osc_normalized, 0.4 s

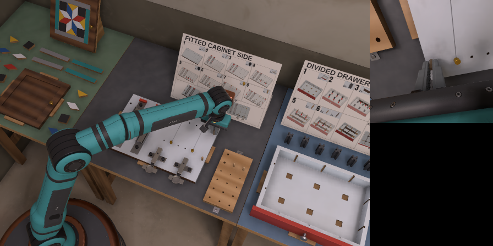R 555 -622 45, 0 0 -100, 20 98 0, 6. Camera -249 -678 1425, 51 11 -85, 21 -98 -1

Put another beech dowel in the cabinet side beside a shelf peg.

[-0.002, 0.002, -0.061, 0.000, 0.000, 0.000, 0.99]
